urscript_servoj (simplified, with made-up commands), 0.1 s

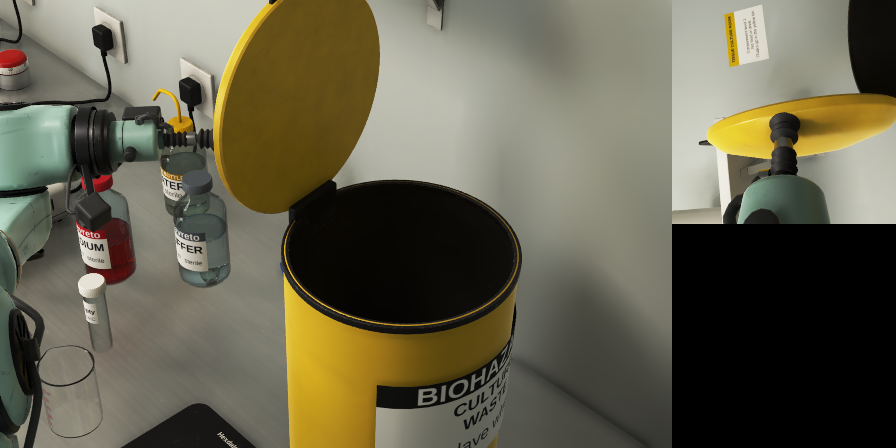R joints -65 41 -8 76 -83 98 25, 751 390 478, 75 -66 4, 1 -4 -100, 0. Camera 224 -354 1053, 54 59 -60, 74 -68 0
servoj([-1.1262, 0.7069, -0.1406, 1.3306, -1.4444, 1.7031, 0.4383])
rq_move(255)

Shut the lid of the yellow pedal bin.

servoj([-1.1340, 0.7256, -0.1512, 1.3308, -1.4672, 1.7127, 0.4115])
